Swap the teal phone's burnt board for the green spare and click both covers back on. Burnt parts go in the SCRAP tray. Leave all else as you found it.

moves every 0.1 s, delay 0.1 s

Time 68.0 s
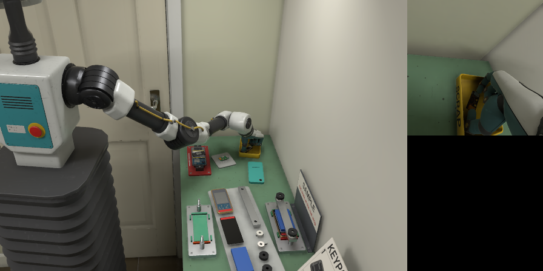C533 R553745600501600500563500578022t517521607i517572608m507545562r490543556l478542551e482676525

hold
hold
hold
hold
R498497498
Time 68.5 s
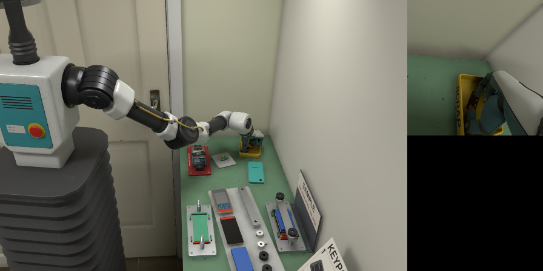C533 R553745600501600500563500578022t517521607i517572608m507545562r490543556l478542551e482676526

hold
hold
hold
Rt499505498i501495499
Rt499502500i500498500
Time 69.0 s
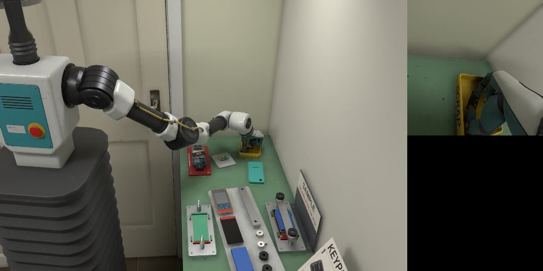C533 R553745600501600500563500578022t517521607i517572608m507545562r490543556l478542551e483676525

Rt500499500i500501500
Rt500496500i500503499
Rt499495500i500505499
Rt500497500m500499504r500499502l500499501
Rt500499500m500498507r500498506l501498505
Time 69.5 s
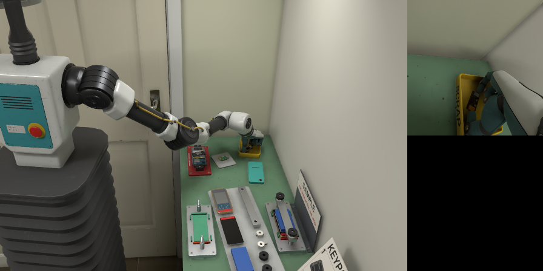C533 R553745600501600500563500578029t516516607i517576607m507544563r490543556l478542551e483676525

Rm500498508r500499504l500498504
Rm500500506r500497505l501498504
Rm500501505r500498504l500499504
hold
Rr500500502l500501503
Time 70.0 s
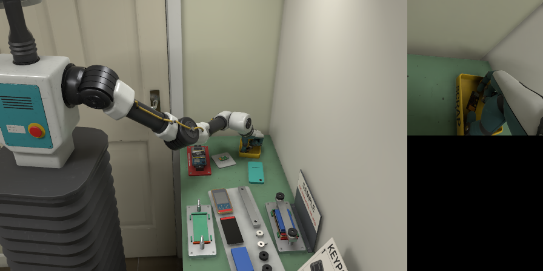C533 R553745600501600500563500578028t516517607i517577607m507543573r490539564l478539558e483676525

Rr500500502l501500502
hold
R498491499i499501501r500501501
R498480499r500501501
R493473495500503500500t500499500m500500501
R483474488500507500500
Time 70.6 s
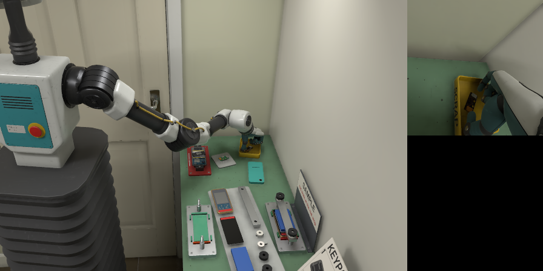C533 R552739599501600500564500577029t516516607i516578608m507544574r490540566l479539560e484676521

R471480479500512500500
R461487473501516500500
R456494468501519501500
R453499467500520501500
R455501468500520501500
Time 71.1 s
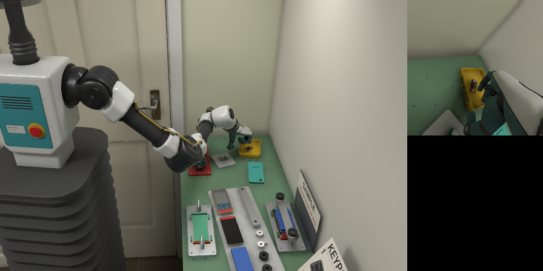C533 R535734587501600500581499558030t516516607i516578608m507544575r490540566l479539560e485680497

R463501474500517500500
R472501481500513500500
R484500490
hold
R499499500499500501500
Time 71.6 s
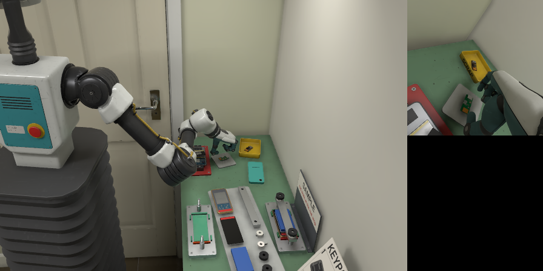C533 R524735579501600501590499543030t516516607i516578608m507544575r490540566l479539560e481683489

hold
hold
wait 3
R499500501
hold
hold
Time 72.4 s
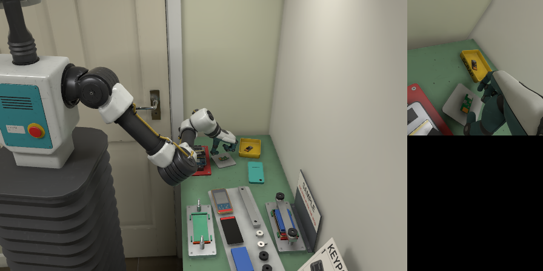C533 R524735579500600500590500543030t516516607i516578608m507544575r490540566l479539560e481683489

hold
R499508500
R499516501
R499520500500499500500
R499514501
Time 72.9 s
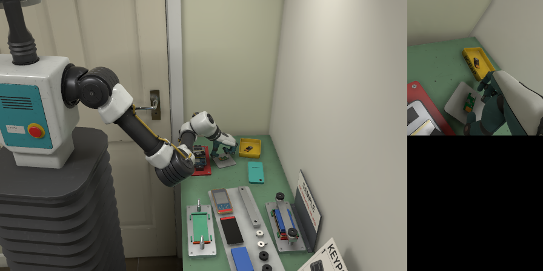C533 R524740579500600500590500543030t516516607i516578608m507544575r490540566l479539560e478686491

R499508500
hold
hold
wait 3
R500497500
hold
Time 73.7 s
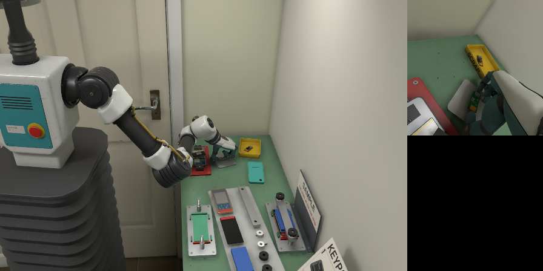C533 R524743579500600500590500544030t516516607i516578608m507544575r490540566l479539560e477687491

R500498500
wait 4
R499499501t500505500i501496500
hold
Ri501495500
Rt500504499i500495499
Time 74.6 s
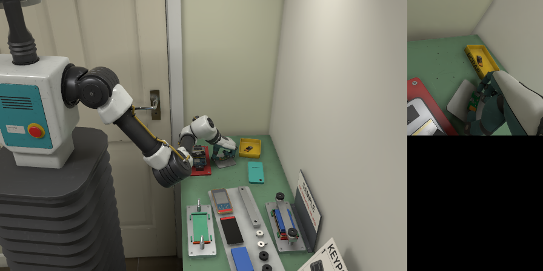C533 R524743579500600500590500544024t516520607i517574608m507544575r490540566l479539560e477687491

Ri500495500
Rt500498500i500499500
Rt500500499i500497499m500500499r500500499l500500499
Rt501503499i501496498m500500497r500500497l500500497
Rt500503499i500497499
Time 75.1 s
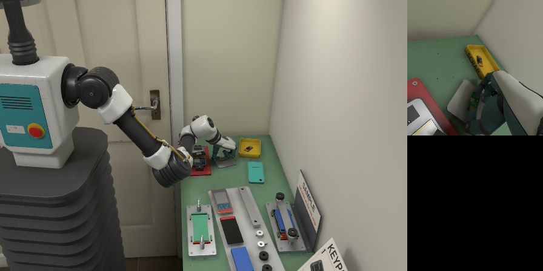C533 R524743579500600500590500544022t516520606i517571608m507544574r490540566l479539559e477687491

Rt500505499i501495499m500500497r500500497
Rm500500497r500500497l501501497
Rm500500497
Rm500500497r500500497
Rm500500497r500500497l500500498
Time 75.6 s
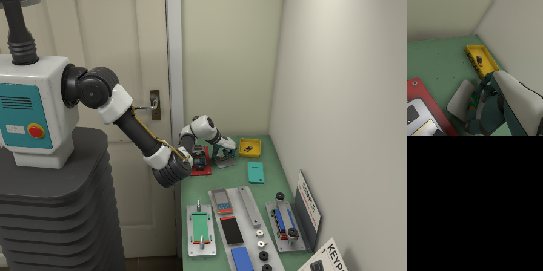C533 R524743579500600500590500544022t517521607i517572608m507544569r491540561l479540555e477686491

R499496500
R499491500m500500497r500501497l500500498
R497483501
R495475502500502500500m500500497l500501499
R486474506500506500500m500501498r499501499l500501499
